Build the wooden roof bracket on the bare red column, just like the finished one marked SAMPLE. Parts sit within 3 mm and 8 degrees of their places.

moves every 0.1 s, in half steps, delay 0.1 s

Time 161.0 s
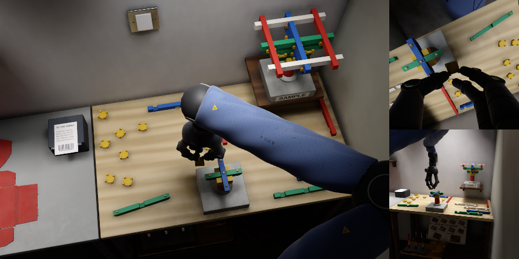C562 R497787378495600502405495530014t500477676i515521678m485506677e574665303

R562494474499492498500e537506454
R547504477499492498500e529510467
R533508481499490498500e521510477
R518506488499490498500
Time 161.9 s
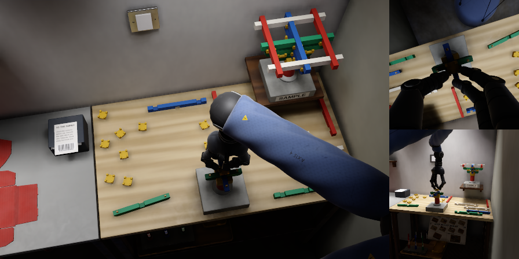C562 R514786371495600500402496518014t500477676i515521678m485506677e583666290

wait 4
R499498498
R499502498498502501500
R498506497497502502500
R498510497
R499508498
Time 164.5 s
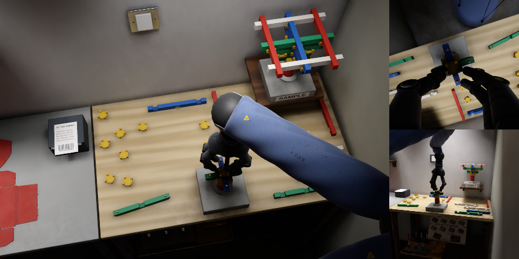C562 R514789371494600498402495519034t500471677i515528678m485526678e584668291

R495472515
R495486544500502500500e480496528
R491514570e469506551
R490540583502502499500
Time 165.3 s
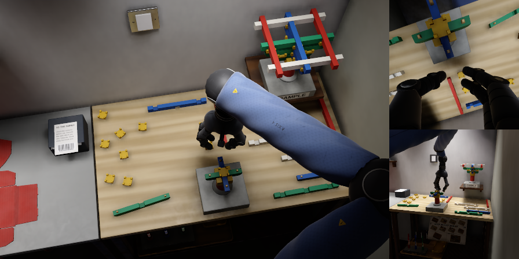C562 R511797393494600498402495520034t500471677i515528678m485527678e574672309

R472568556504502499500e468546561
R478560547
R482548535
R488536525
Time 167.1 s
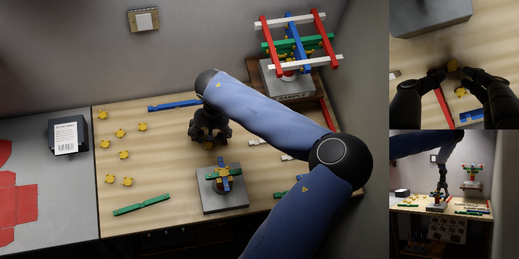C562 R504824411495600500401495515034t500471677i515528678m485527678e564688328

R499512498
hold
R499498498
hold
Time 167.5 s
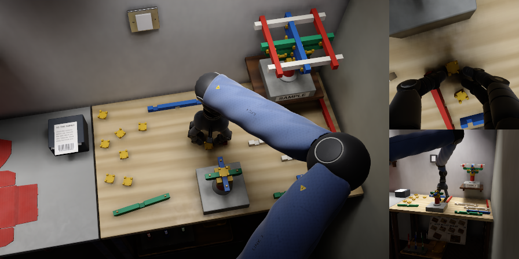C562 R504827411495600501401495515034t500471677i515528678m485527678e563690329

hold
Rt500505500i500494500m500496500
hold
Rt500505500m500496500
Rt500505500i500494500m500496500
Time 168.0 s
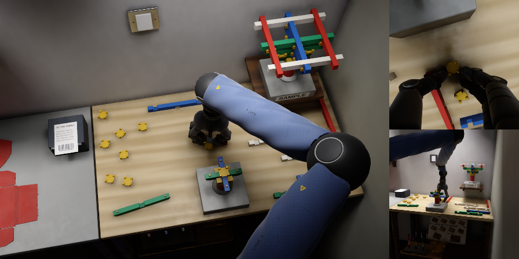C562 R504827411495600501401495515027t500475677i515523678m485524678e563690329

Rt500505500i500494500m500496500
Rt500501500i500499500m500496500
Rm500496500
Rm500496500
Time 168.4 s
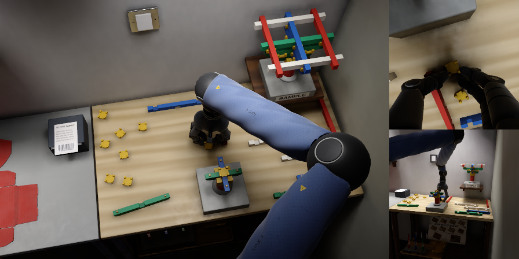C562 R504827411495600501401495515022t500477677i515522679m485520678e563690329

Rt500500499m500496500
Rm500496500
Rm500496500
Rm500495500
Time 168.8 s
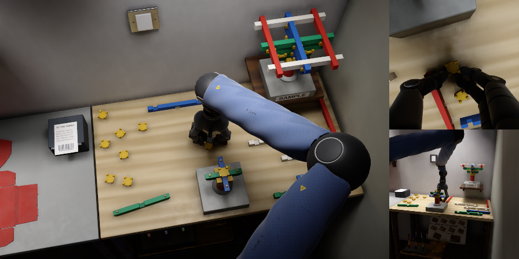C562 R504827411495600501401495515021t500476677i515522679m485516678e563690329

hold
Rm500495500
Rm500495500
Rm500495500
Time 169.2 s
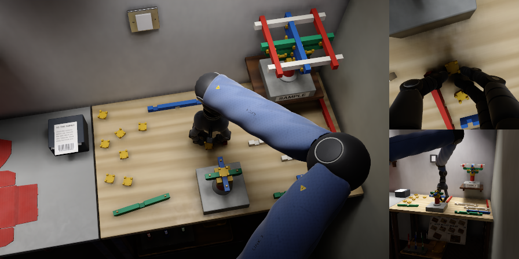C562 R504827411495600501401495515018t500476676i515522679m485511678e563690329

Rt500502499i500496498m500500499
Rt500505498i500494498m500499498
Rt500505499m500500499
hold
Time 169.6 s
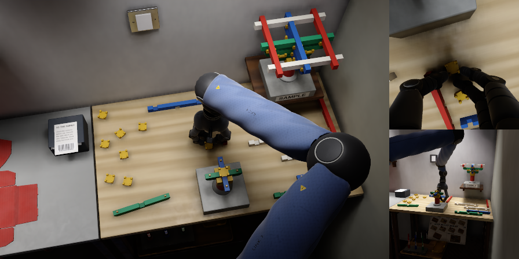C562 R504827411495600501401495515015t500477676i515521678m485508677e563690329

hold
R497480499
R498460497m500499500
R506440487
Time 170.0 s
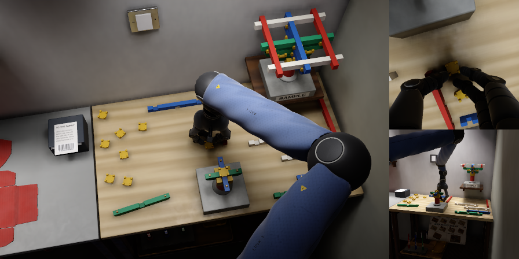C562 R504824411495600501401495515015t500477676i515522678m485508677e563689329

R510430475e515460469
R513420465e517452460
R515414457499502498500
R513414451
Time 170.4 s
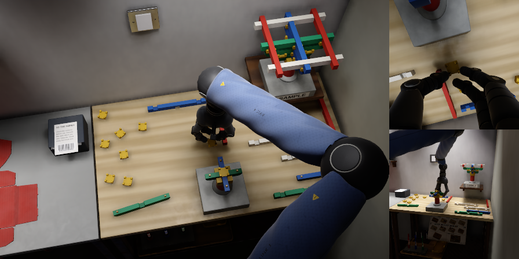C562 R507809405495600501401495516014t500477676i515522678m485507677e567680321

R512414449
R513416446e522456445
R513422444e519456445
R512436445
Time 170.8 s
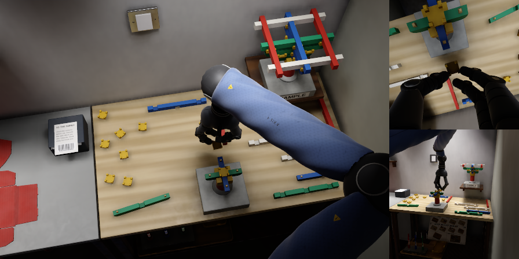C562 R510791394495600501401495516014t500477676i515522678m485507677e572670309

R511456447
R507482455497502499500
R501506466
R499514479
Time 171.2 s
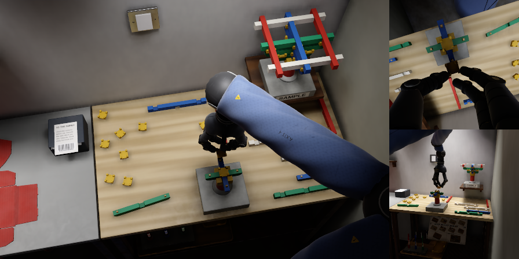C562 R512785383495600501402495517014t500477676i515522678m485507677e577665298

R497510488
hold
hold
hold
hold
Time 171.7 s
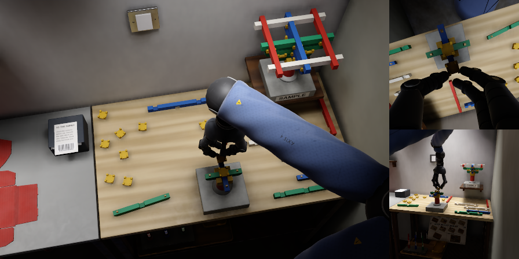C562 R512787381495600500402495517014t500477676i515522678m485507677e579666298

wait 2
R497500499498502501500
R497504499497502502500
R498508501497502502500
R500510500
R499508498
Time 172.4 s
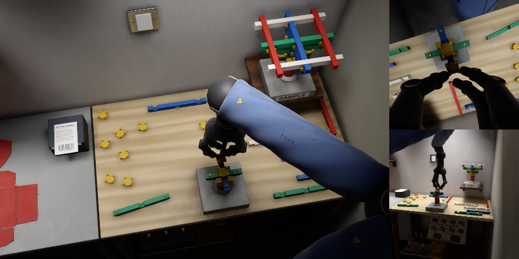C562 R512788381494600498402495518014t500477676i515522678m485507677e579668299

R496504498
hold
R497498499
hold
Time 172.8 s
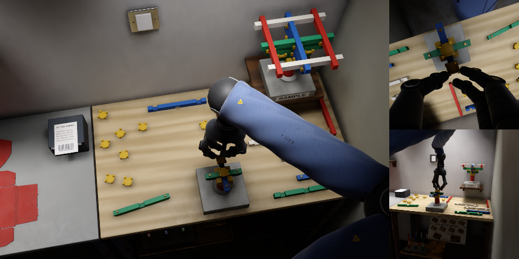C562 R512790381494600498402494519014t500477676i515522678m485507677e579669299

hold
Ri500496499
Rt500501500i500498500
Rt500499500i500501500m500501500
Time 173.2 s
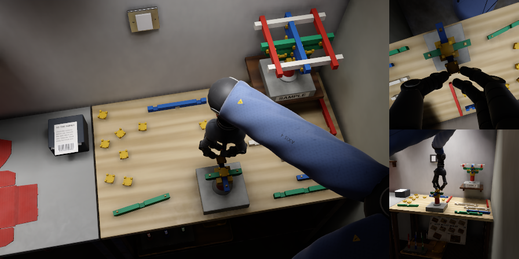C562 R512790382494600498402494519014t500477676i515522678m485507677e579669299

Rt500498500i500502500m500502500
Rt500496500i500503500m500504500
Rt500496500i500504500m500505500
Rt500494500i500506500m500516501
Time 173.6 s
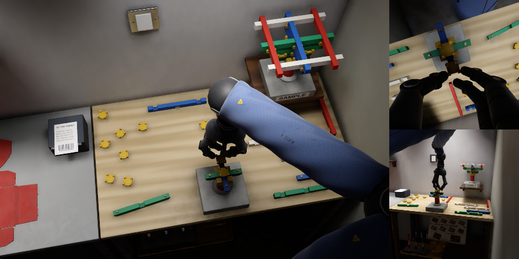C562 R512790382494600498402494519018t500475677i515524679m485508677e579669299

Rt500497500i500503499m500517501
Rt500499500
hold
hold
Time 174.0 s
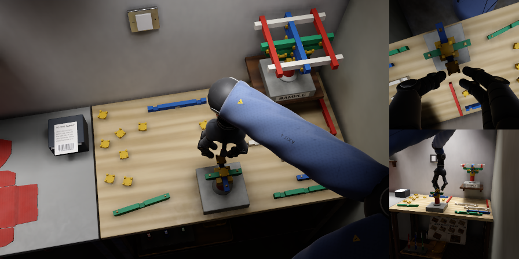C562 R512790382494600498402494519033t500471677i515528678m485524678e579669299

R496484498e496490498
R496470501m500501500
R487472520500494500500
R473490544500488500500
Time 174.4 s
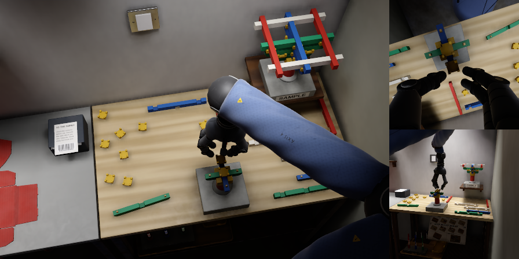C562 R512787382494600498402494519034t500471677i515528678m485527678e578666298

R447512551499486498500
R424528545502484499500e447510568
R411534536502484499500e445512567
R413534531502484499500e445518567
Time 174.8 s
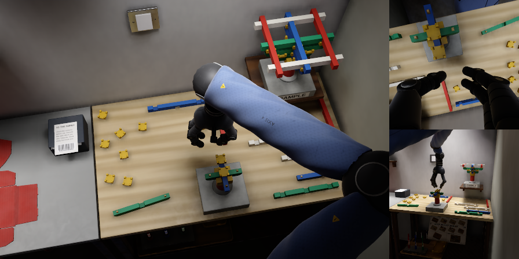C562 R502789392494600497401495508034t500471677i515528678m485527678e569666310

R413534531503484501500e445522567
R414538532503484501500e444524565
R415540534503484501500e439526564
R416540536503484501500e438530562
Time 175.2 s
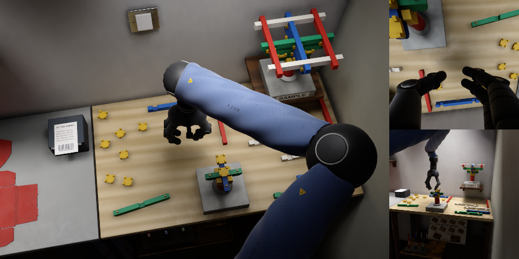C562 R484797399495600497400495496034t500471677i515528678m485527678e556669325

R417540537503484501500e434530560
R418540539503484501500
R419542541503486501500
R422542541503486501500
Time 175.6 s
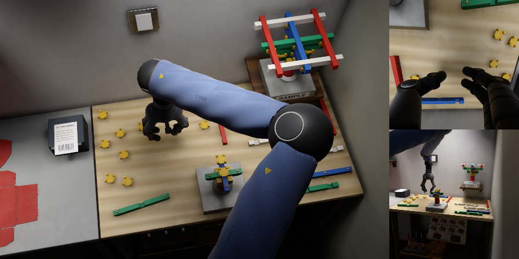C562 R466807408495600498401495484034t500471677i515528678m485527678e541675338

R432538539503484501500e432532546
R444532534503484501500e439524538
R455522527503484501500
R466516517503484501500
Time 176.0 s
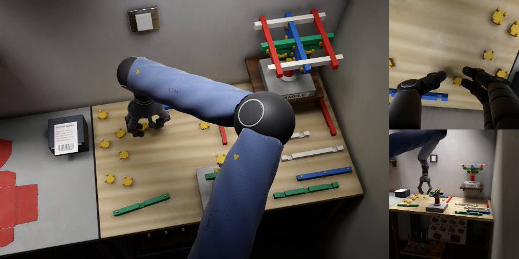C562 R452815417496600498404495473034t500471677i515528678m485527678e526681348

R479510511503486501500
R487506506500488500500
R492500503
hold
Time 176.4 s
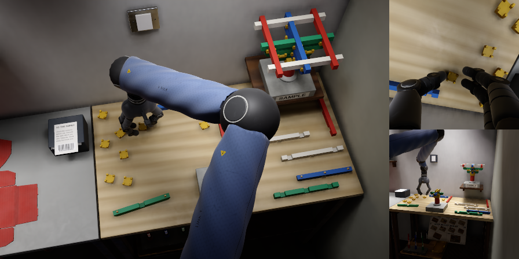C562 R447818420495600497407495463034t500471677i515528678m485527678e520683351

hold
hold
hold
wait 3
R499510498
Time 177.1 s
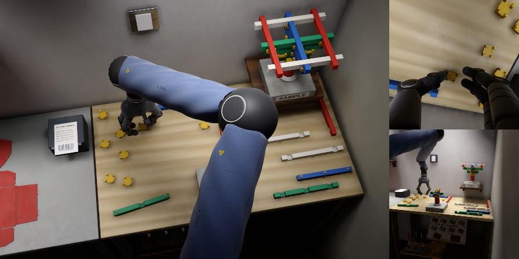C562 R447819420495600497408495462034t500471677i515528678m485527678e520683351

R500522500503500501500
R498532501
R499532498
R496524498
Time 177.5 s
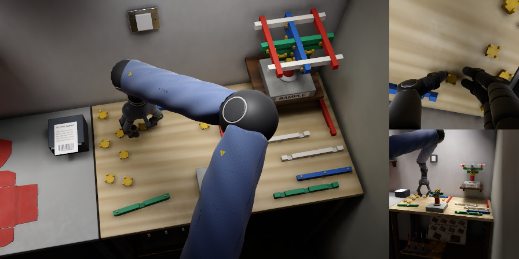C562 R447824420495600498408495462034t500471677i515528678m485527678e521686352

R497512499
hold
hold
hold
Rt500505500i500496500m500496500
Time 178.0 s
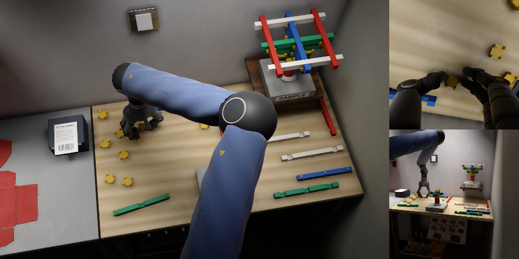C562 R447827420495600499408495462034t500471677i515528678m485527678e521689353

hold
Rt500505500m500496500
Rt500505500i500496500m500496500
Rt500505500i500496500m500496500
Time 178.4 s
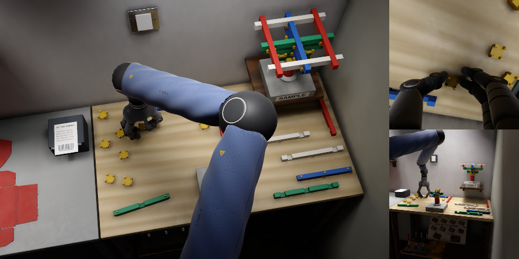C562 R447827420495600499408495462025t500476677i515524678m485524678e521689353

Rt500502500i500496500m500499500
Rt500499500i500496501m500501500
Ri500496501
Ri500496501
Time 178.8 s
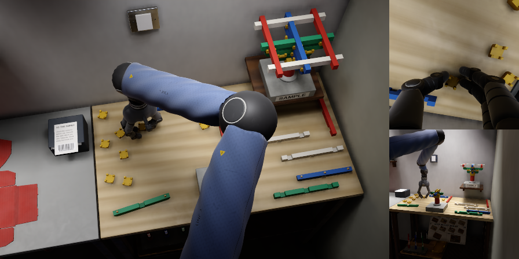C562 R447827420495600499408495462022t500477677i515520678m485524678e521688353

Ri500494500
Ri500493500
Ri500493499
Ri500494500
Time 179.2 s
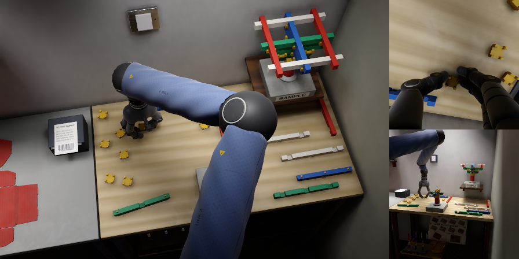C562 R447827420495600499408495462020t500477677i515513679m485524678e521689353

Rt500502499i500498499m500499499
Rt500505498i500498498m500496499
Rt500507498i500497498m500495499
Rt500505499
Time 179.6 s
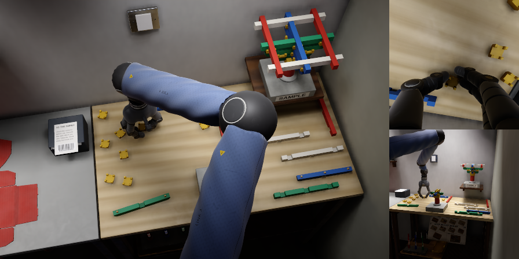C562 R447827420495600499408495462016t500478676i515509678m485524678e521689353

hold
hold
Rm500494498
hold
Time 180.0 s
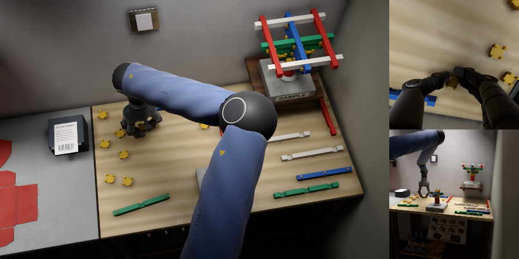C562 R447827420495600499408495462013t500480676i515507676m485524678e521689353

R499488498
R498472497e495484496
R508460487
R529458467
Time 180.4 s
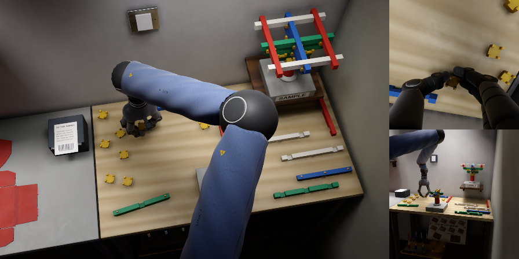C562 R447823420495600499408495462013t500479676i515507676m485524678e521686352

R548458450500498500500
R561452439499496498500
R562446434497496499500e564456449
R561444432e567454442
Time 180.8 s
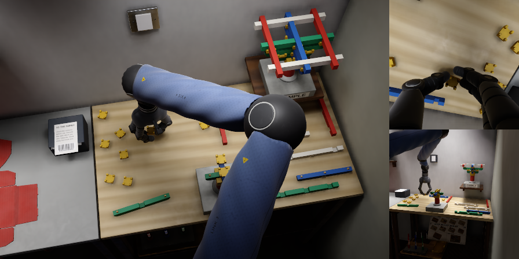C562 R458814409496600499408495461013t500479676i515507676m485524678e532679344

R562444431497498499500e568458439
R562446431497496499500e567462438
R562446431e567464435
R564446430499496498500e567466430
